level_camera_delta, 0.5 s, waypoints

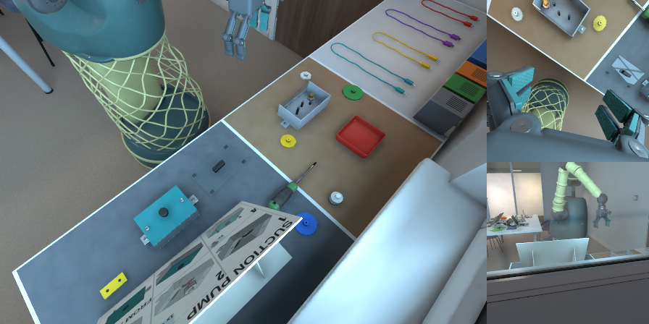R 7 402 554, 0 100 0, -48 0 -88, 112. Camera 645, -1 89 46, 100 1 0

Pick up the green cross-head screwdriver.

R477500471500507500500
